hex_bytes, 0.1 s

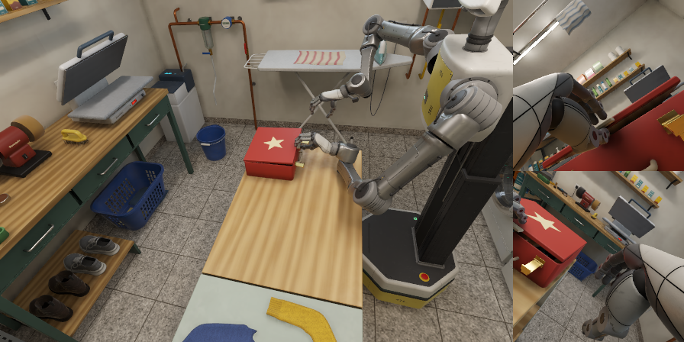R 256 782 1256, -34 94 6, -93 -34 16, 69, tips 12 8 134, 25 94 135, 7 93 135, -11 94 131. L 123 819 1059, -88 42 23, 41 91 -11, 14, tips 17 -38 133, 25 -68 135, 7 -69 135, -12 -69 132. Base. Camera 934, -7 67 74, 99 10 0

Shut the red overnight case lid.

80080080080080080055B80080080080080080080080080080080080080381F80B8097FF802D0A800800800800800800800800800800800800800800800
